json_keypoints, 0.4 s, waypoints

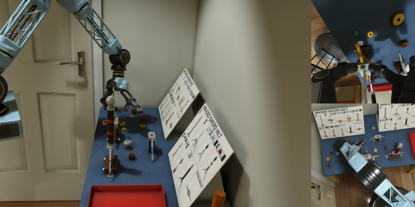R 630 83 122, -19 -31 -93, 79 -62 5, 26, tips 0 -26 158, 30 124 157, 0 23 160, -30 125 157. Camera 113 -1361 791, 42 82 -37, 90 -44 4
{"arm": {"points": [652.5, 119.8, 234.0, 612.3, 97.1, 120.9, 648.3, 68.9, 123.0], "thumb": [0.0, -25.8, 157.8], "index": [30.3, 124.2, 157.1], "middle": [0.0, 23.3, 160.1], "ring": [-30.3, 124.7, 156.8]}}

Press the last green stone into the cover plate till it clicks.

{"arm": {"points": [704.3, 169.5, 200.0, 654.4, 154.7, 89.4, 680.4, 116.6, 92.5], "thumb": [0.0, -26.4, 157.8], "index": [30.3, 123.8, 157.6], "middle": [0.0, 23.4, 160.0], "ring": [-30.3, 124.0, 157.2]}}
